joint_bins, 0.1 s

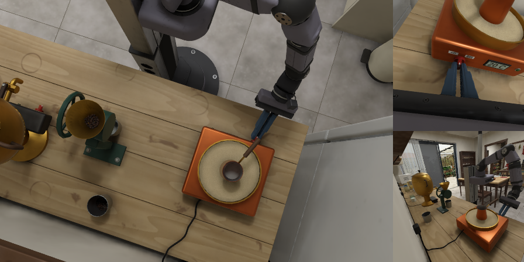R joints 11 62 102 -81 52 -32, 420 -287 40, -10 -77 -63, -99 0 16, 9. Torso joints 912. Camera 246 -431 1104, -3 9 -100, 95 32 0

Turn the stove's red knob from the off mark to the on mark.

130 125 138 108 124 157 0 128
